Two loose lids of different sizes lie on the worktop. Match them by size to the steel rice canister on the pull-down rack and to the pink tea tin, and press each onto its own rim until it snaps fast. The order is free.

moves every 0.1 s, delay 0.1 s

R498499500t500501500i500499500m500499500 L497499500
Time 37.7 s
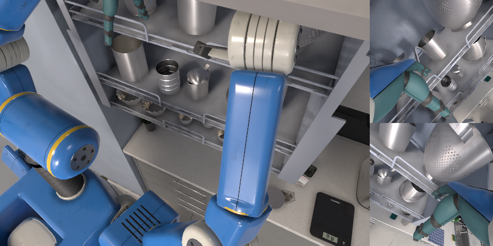C556 R533598334500600500560500580096t515488623i521606624m504606625e508616268 L463589380500600500440500420096t515512623i521394624m504394625e386595372

R498505495502499500500t500505501i500497501m500498500 L497498499500500499500
R499515488505496501500t500519504i500488503m500493501 L496498498500501498500
R501526478508493502500t500502501i500498501m500497500 L495497495500502498500
R504537470510491503500 L495496493501503497500
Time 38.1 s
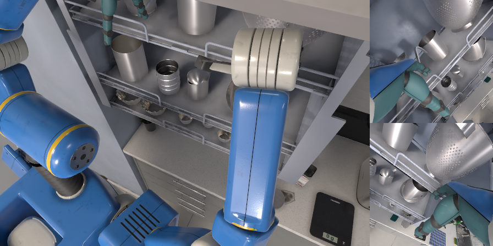C556 R534604330498600506555496583086t515499626i521598627m504601626e514624258 L462589380502600500439501421096t515512623i521394624m504394625e384595372

R504543468511491503500t500492498 L496495492501503496500
R504546470511491503500 L495495492500503496500
R503547475509491504500 L494496495500503496500
R502548479507492504500 L493497497500503496500
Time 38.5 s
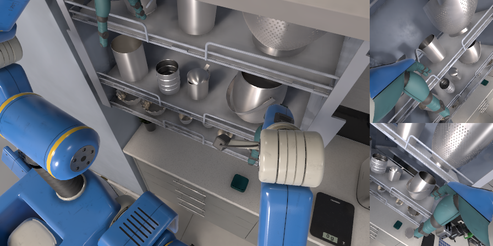C556 R536624318492597522544484588096t515491624i521602625m504602625e526650242 L461588376507600500436505424096t515512623i521394624m504394625e380595374

R500549483506493504500 L492497499500502496500
R499549486505494503500e504561483 L492498499500502496500
R500550487503495503500e499557486 L492498497500503496500
R501550488502496503500e494555489 L492497495500503496500
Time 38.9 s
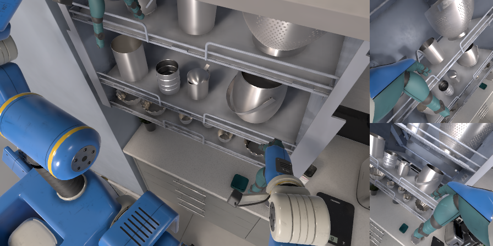C556 R537647311485595528537479590096t515491624i521602625m504602625e528677234 L460587375513599500433509426096t515512623i521394624m504394625e375596375

R501550491501496503500e491551491 L493497494501503496500e494502507
R500552494500497504500e488549492 L494498494501503496500e495503509
R500552497499498503500e486544493 L494499496500503496500e495504509
R501552500498499503500 L494498496500503496500e495504508
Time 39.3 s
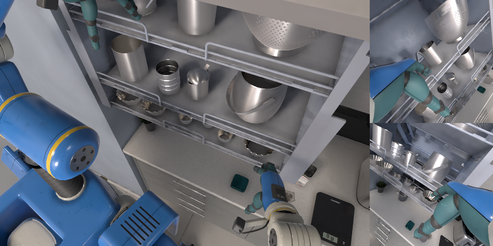C556 R538670309479594528534480592096t515491624i521602625m504602625e524698231 L458586373519598500431514429096t515512623i521394624m504394625e372597379

R500552502497499503500 L493498496500503496500e496504508
R499552504496500503500 L493498496500503496500e495504508
R498552505495500502500 L493499495500503496500e496504508
R499550507494501502500 L493499495500502496500e496504508
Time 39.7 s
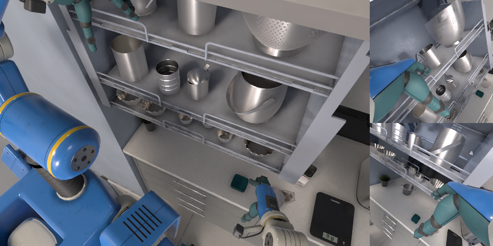C556 R538693310475594523534486593096t515491624i521602625m504602625e516712229 L456586371524597500429518432096t515512623i521394624m504394625e370599382

R500551508494501502500 L493499495500502496500e496504508
R500550510495501502500 L494499495500503496500e496504508
R501551512495501502500 L494499496500503496500e495504507
R501549514495502501500 L494499496501503497500
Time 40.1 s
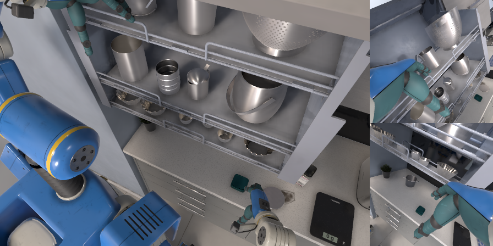C556 R539716314472595516536495593096t515491624i521602625m504602625e509719228 L455586369530595499427522435096t515512623i521394624m504394625e368601386

R502550516496502501500 L494499495501503496500
R503549517497501501500 L494499495500503496500
R504548519497501500500 L493500495500503496500
R505546521497502500500 L493500496500503496500
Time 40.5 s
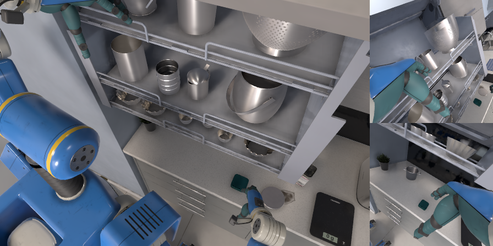C556 R541738322470595511538501593096t515491624i521602625m504602625e507724230 L453586367535594498426527439096t515512623i521394624m504394625e364602388

R506545523498502500500 L494500496500503496500e498505508
R507546525498502499500 L494499496500503496500e500505509
R507544527499502499500 L494499496500503496500e497505507
R508543528499502499500 L494500495500503496500
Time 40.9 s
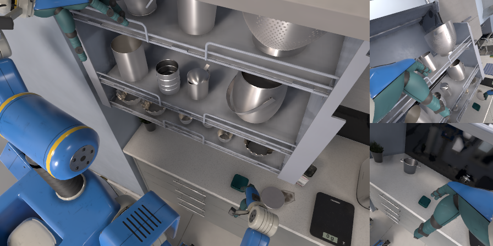C556 R544758332470595508540504592096t515491624i521602625m504602625e509731237 L452586365541591497425531442096t515512623i521394624m504394625e362605391

R508541529500502498500 L494500495500503496500
R509540530500502498500 L493500495501503496500
R509538532500502498500 L492499495501502496500
R510537534501502498500 L493499495500502497500
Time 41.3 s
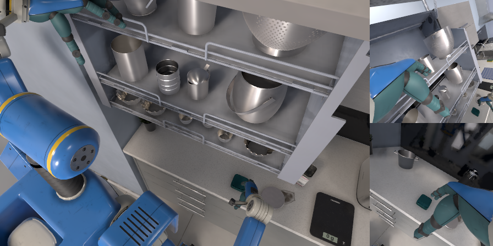C556 R549777346472596509542504590096t515491624i521602625m504602625e511738249 L450587363546589496425536445096t515512623i521394624m504394625e359607393

R511537535501502497500 L494500495500503497500
R511536535501502497500 L494500496500503496500
R510532532501502497500 L494499496500503496500
R508527526 L494499496500502497500
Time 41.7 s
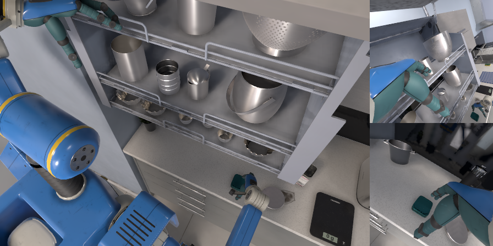C556 R554793361475596510545502589096t515491624i521602625m504602625e512744264 L449587362550586494424540448096t515512623i521394624m504394625e356608394

R506519519501501498500 L495500497500502498500
R504513513 L496500497500501498500
R502507507501501499500 L497499497
R500502503
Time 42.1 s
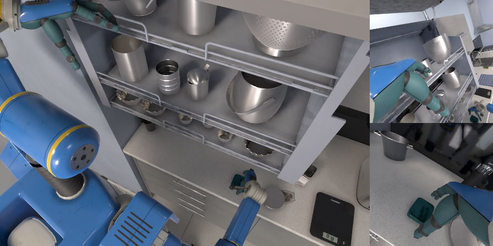C556 R556800367477597511546501589096t515491624i521602625m504602625e512746271 L448587361552585493425542449096t515512623i521394624m504394625e355609395

hold
hold
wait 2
R499498499
R498497499 L496498499
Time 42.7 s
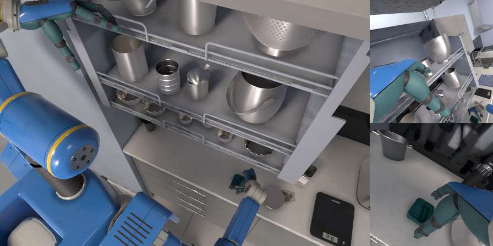C556 R556800367477597512546500589096t515491624i521602625m504602625e512746271 L448587361552585493425542449096t515512623i521394624m504394625e355609395

R498496499
hold
R499498499
hold
R499500500
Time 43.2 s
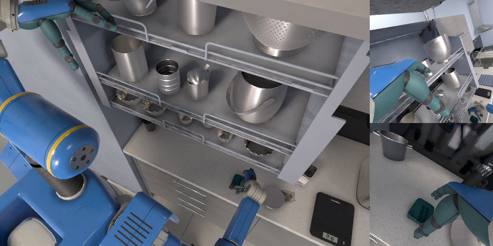C556 R556799367477597512546500589096t515491624i521602625m504602625e512746271 L448587360552585493425542449096t515512623i521394624m504394625e355609395

R499506505
R498512509
R498518510
R498520509
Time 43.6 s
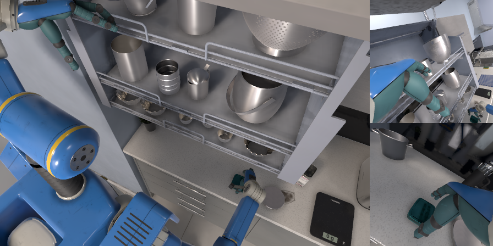C556 R556804370477597512546500589096t515491624i521602625m504602625e511747275 L448587360552585493425542449096t515512623i521394624m504394625e355609395

R498517505
R499513502
R499509499
R499505499
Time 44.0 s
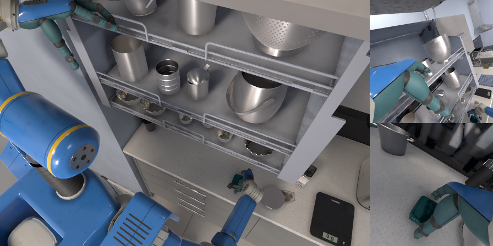C556 R556811372477597512546500589096t515491624i521602625m504602625e510748278 L448587361552585493425542449096t515512623i521394624m504394625e355609395

R499502499
hold
hold
hold
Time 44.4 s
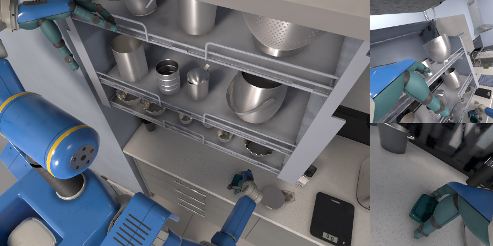C556 R556813372477597512546500589096t515491624i521602625m504602625e510748279 L448587361552585493425542449096t515512623i521394624m504394625e355609395

Rt500514501i500490500m500488500
hold
Rt500512500i500490499m500488500
Rt500498500i500503500m500501500
Rt500514501i500493501m500496500
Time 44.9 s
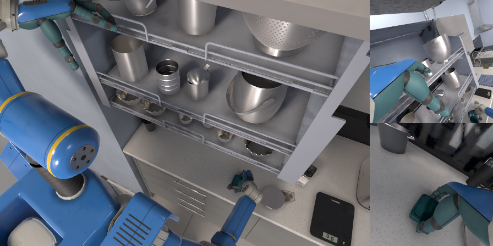C556 R556812372477597512546500589078t515500624i521593625m504593625e510748279 L448587361552585493425542449096t515512623i521394624m504394625e355609395

Rt501532499i499482501m500491499
Rt502544494i499473499m500485498
Rm500484498
Ri499472498m500483498
